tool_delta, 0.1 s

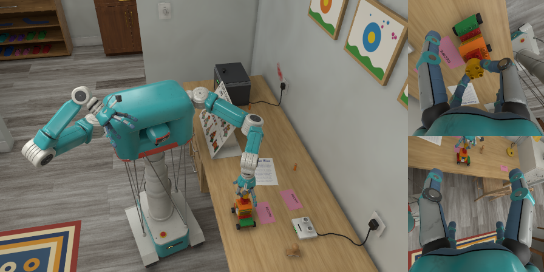R -310 880 1010, 71 67 -23, -43 16 -89, 126, tips 0 -73 123, 72 0 123, 0 72 123, -72 0 123. L 201 1236 984, 0 100 -3, -85 -2 -53, 24, tips 0 18 121, 76 0 122, 0 -20 122, -80 0 120. Base. Camera 1412, 1 67 75, 100 -1 0

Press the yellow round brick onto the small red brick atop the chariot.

R500499500r500500500 L504501507500498499485t500470477i500500500m500541464r496500497
